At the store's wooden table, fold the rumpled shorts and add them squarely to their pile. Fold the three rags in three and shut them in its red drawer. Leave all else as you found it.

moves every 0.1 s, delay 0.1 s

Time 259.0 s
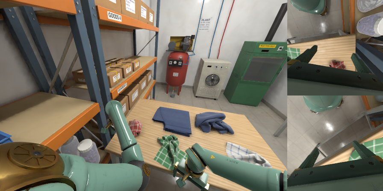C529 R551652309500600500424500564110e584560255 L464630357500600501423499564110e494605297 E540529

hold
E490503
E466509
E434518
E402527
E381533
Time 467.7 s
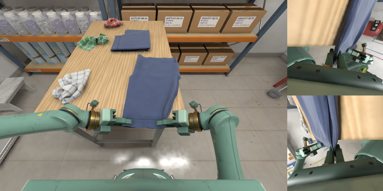C555 R516611290419557514556582490007e572612219 L486609291581557514556418510006e374563261 E500555

R503500500
L497501501
hold
hold
R503485503494503501500e510500514 L497487502494496500500
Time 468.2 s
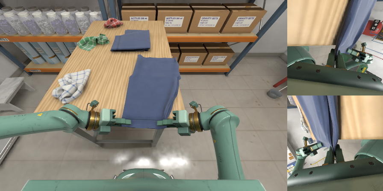C555 R516611290419557514556582490007e572612219 L486609291581556514556417510006e374562261 E500555

R503470505488507502500e521498528 L497472504488493499500
R503464505487508502500e527495535 L498466505486492498490
R503464506486508503500e527493537 L498466505486492497500
R502466511485508503500e525490541 L497467511486492497500
R502468517485509503500e522487544 L497468517485491497500
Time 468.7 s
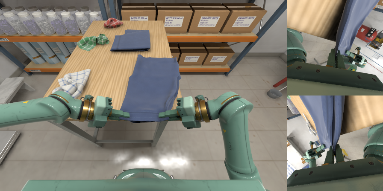C555 R516595293418556511549580466007e582611233 L486595293582556511550420534005e373556262 E500555

R503468519485509503500e519484544 L498469520484490497500
R503468519484509503500e516482541 L498469521484490497500
R502468520484509503500e514480539 L498468520484491496500
R502469520485509504500e513479536 L498469520484491497500
R502475520485510503500e511481530 L498475521485490498500
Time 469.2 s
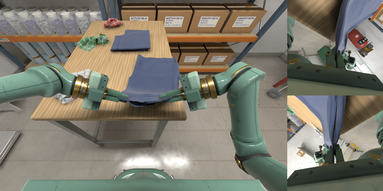C555 R516578304416553509537568436007e591602256 L485578303584553508537432563005e373549267 E500555

R503481520484510502500e508482525 L498480521485489498500
R502483520484510501500e505483522 L498483521484489498500
R502483521485511501500e505483521 L498484520484490499500
R502484521485510502500e505483520 L497484521485490499500
R502484520485510502500e504483519 L498484521485489499500
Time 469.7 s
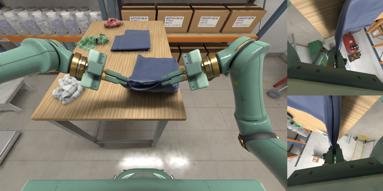C555 R516569315416553509520547414007e594592270 L486568314585553508521453586005e376544273 E500555

R502484520485510501500e504482518 L498484521484489499500
R502484520485510501500e503481518 L498485520484490499500
R502483520484510501500e502481517 L498485521484490499500
R502485519485510501500 L498485519486490499500
R502490512491507501500 L498490511491493500500
